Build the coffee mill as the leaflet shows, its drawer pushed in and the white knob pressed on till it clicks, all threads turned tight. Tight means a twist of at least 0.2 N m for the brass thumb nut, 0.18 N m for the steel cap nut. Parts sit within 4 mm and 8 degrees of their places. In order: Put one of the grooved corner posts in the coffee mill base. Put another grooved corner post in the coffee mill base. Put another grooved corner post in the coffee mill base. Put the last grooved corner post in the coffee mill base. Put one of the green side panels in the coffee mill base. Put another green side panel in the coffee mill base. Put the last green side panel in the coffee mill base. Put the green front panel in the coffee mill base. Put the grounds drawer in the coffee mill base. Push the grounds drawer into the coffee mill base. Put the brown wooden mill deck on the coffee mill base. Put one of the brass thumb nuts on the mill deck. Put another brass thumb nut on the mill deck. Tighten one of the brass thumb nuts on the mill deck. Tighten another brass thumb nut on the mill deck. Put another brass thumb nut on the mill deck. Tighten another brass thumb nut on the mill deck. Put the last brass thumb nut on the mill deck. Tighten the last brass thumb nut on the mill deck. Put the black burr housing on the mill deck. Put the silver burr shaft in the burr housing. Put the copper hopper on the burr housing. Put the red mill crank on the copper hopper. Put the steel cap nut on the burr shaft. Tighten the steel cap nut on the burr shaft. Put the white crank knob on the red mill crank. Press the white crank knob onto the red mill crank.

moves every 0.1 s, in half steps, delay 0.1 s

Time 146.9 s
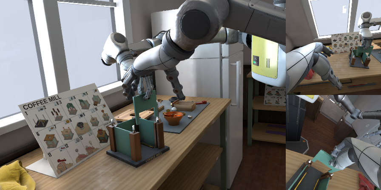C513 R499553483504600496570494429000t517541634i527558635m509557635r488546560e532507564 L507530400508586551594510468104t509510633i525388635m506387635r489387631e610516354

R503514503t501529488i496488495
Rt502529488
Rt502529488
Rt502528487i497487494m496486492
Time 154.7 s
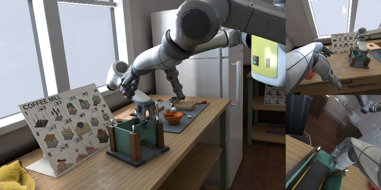C513 R498582484501600495574496433000t517541634i525558635m510557635r488546560e534522561 L507530400508586551594510468104t509510633i525388635m506387635r489387631e610516354

R505518503t496528488
R503512503t496528488m498487493
R502506501t496528488i496489495
Rt496528488m499486493
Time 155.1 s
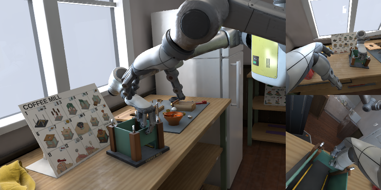C513 R498587483501600495574496433000t517541634i526558635m506557635r488546560e535525560 L507530400508586551594510468104t509510633i525388635m506387635r489387631e610516354

R503500503t496528488i497488495m500486492
Rt496528488
Rt496528488m502486492
Rt496528488
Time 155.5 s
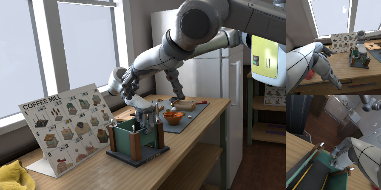C513 R498587483501600495574496433000t517541634i526558635m503556635r488546560e535525560 L507530400508586551594510468104t509510633i525388635m506387635r489387631e610516354

Rt497515495i498494498m503492496
Rt500501500i499500500m501500500
Rt500499500i500501500m500501500
hold
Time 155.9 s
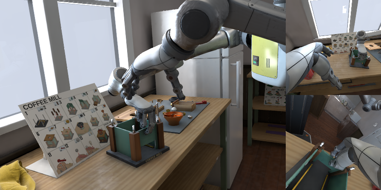C513 R498587483501600495574496433002t517539635i526559636m503557635r488546560e535525560 L507530400508586551594510468104t509510633i525388635m506387635r489387631e610516354

Ri500501500m499501500
Rt500500499
Rt499496500i500505500m499505500r500500501
Rt499492499i500509499m502511499r500498505
Rt498490500i500511500m502512500r500499506
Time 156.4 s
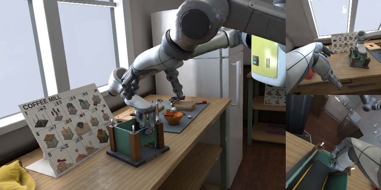C513 R498587484501600495574496433006t516538634i526561636m502560635r488546560e535525560 L507530400508586551594510468104t509510633i525388635m506387635r489387631e610516354

Rt498490500i500511500m502512500r501499506
Rt498490500i500511500m503511500r501499506
Rt499491500i500510500m503510500
Rr500499503
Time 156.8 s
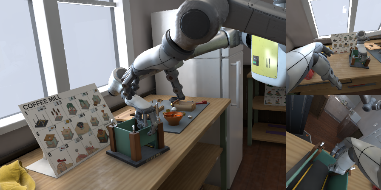C513 R498587484501600495574496433033t514525634i526575635m505575635r489544568e535525560 L507530400508586551594510468104t509510633i525388635m506387635r489387631e610516354

hold
hold
hold
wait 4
R504486507
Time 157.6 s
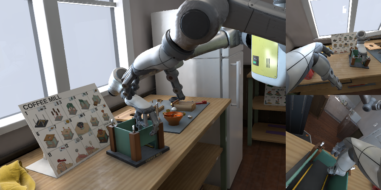C513 R498587484501600495574496433046t513520634i526582635m507581635r489543571e535525560 L507530400508586551594510468104t509510633i525388635m506387635r489387631e610516354

R506464515
R510440530
R516424545500498500500
R520424565
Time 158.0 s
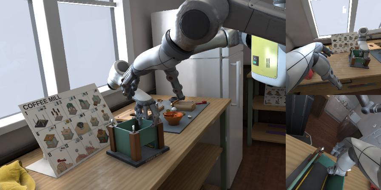C513 R500578488500600495574497433046t513520634i526582635m507581635r489543571e534522565 L507530400508586551594510468104t509510633i525388635m506387635r489387631e610516354

R524442581499496498500
R528468594501496498500
R530490602501496498500
R531504606501496498500
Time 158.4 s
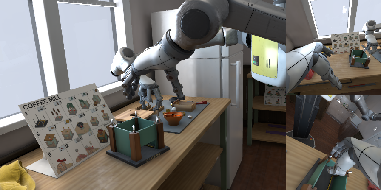C513 R504568505500600495576497435046t513520634i526582635m507581635r489543571e535515584 L507530400508586551594510468104t509510633i525388635m506387635r489387631e610516354

R533508607501494498500
R533510607
R531510608501496498500
R531508608502494499500
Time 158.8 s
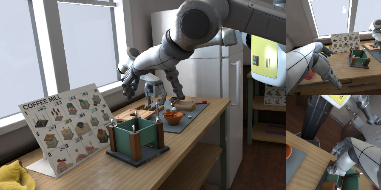C513 R511570527500600496578497437046t513520634i526582635m507581635r489543571e541515604 L507530400508586551594510468104t509510633i525388635m506387635r489387631e610516354

R531508608502494499500
R531510606
R531510606501496498500
R531510608502494499500
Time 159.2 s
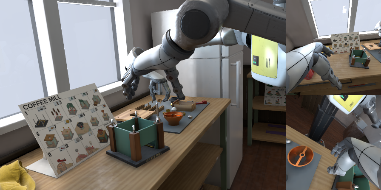C513 R517572550500600496580498440046t513520634i526582635m507581635r489543571e551514622 L507530400508586551594510468104t509510633i525388635m506387635r489387631e610516354

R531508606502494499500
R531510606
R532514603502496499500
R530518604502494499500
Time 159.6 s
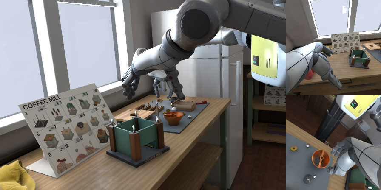C513 R523574572500600497582498443046t513520634i526582635m507581635r489543571e563512635 L507530400508586551594510468104t509510633i525388635m506387635r489387631e610516354

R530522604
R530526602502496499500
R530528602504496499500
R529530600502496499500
